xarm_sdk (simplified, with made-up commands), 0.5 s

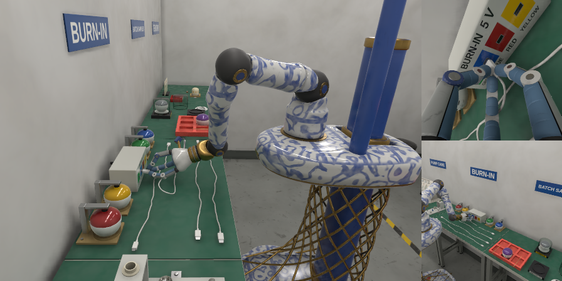R 598 21 48, 92 0 -38, -38 -1 -92, 8, tips 0 -10 146, 11 7 147, -11 7 147. Base. Camera 441 946 535, -5 -93 -37, -100 4 4
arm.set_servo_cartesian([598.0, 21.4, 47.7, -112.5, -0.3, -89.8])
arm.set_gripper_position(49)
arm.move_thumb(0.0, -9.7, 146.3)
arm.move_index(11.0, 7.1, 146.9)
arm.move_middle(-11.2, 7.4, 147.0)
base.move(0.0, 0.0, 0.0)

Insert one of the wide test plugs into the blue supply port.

arm.set_servo_cartesian([608.5, 22.1, 48.4, -112.3, -0.2, -89.8])
arm.set_gripper_position(0)
arm.move_thumb(0.0, -5.5, 144.5)
arm.move_index(2.7, 1.7, 142.9)
arm.move_middle(-3.0, 2.0, 142.9)
base.move(0.1, 0.1, 0.0)
